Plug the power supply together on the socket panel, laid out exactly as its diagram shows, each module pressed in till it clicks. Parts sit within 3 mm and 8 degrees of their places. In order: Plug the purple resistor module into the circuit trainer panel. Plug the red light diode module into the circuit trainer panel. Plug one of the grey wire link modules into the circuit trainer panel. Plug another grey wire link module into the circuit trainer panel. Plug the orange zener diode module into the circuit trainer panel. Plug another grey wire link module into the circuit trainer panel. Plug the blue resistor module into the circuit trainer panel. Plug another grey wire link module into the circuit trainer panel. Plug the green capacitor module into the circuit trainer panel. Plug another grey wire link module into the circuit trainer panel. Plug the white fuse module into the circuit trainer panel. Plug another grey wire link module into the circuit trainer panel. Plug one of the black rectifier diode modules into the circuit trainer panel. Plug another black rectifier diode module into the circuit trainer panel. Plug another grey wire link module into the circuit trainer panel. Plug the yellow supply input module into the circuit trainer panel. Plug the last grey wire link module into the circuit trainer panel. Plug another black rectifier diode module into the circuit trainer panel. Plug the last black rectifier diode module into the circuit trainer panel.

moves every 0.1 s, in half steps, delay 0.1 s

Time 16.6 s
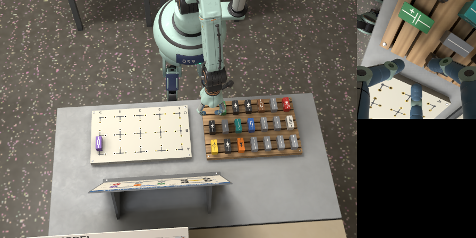C562 R537894471499600500507500400040t500472647i525514647m476514646e525758516

R622500527
R624500528
R624500528
R625502528500500500500
R624502528
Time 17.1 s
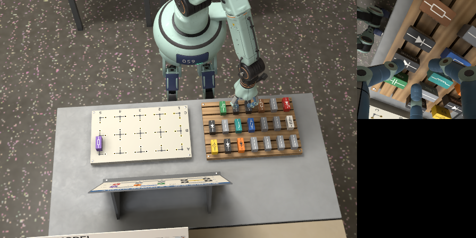C562 R574894480499600500507500400040t500472647i525514647m476514646e544761518

R623502530
R621502529
R608506525
R592512520
R569518514
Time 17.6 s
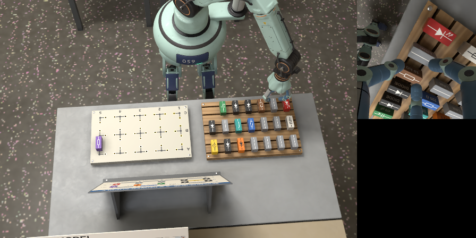C562 R605895487499600500507500400040t500472647i525514647m476514646e560768520

R545522510
R523520506
R510518501
hold
hold
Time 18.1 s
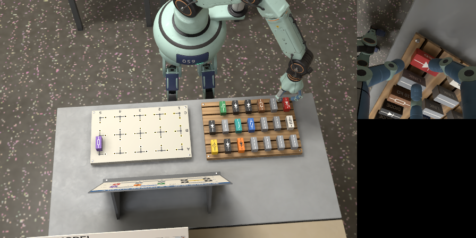C562 R614900489500600500507500400040t500472647i525514647m476514646e565773519

hold
R506508496
R513516494
R510516495
R503514499
